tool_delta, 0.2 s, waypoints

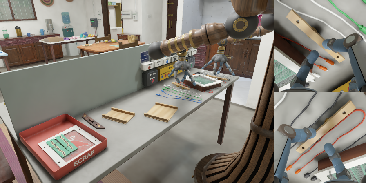R 728 536 1640, -3 100 -3, -73 -4 -68, 33, tips 0 -26 179, 146 0 158, 0 26 179, -146 0 158. L 350 535 1449, 3 100 2, -82 4 -56, 18, tips 0 20 176, 143 0 160, 0 -18 174, -139 0 163. Base. Camera 1397, -1 39 92, 100 3 0

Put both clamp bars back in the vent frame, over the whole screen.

R500501500500500500499t500500500i500500500m500500500r501500500 L500500500500500500514t500506503i503500497m500491505r495500496 B500500500
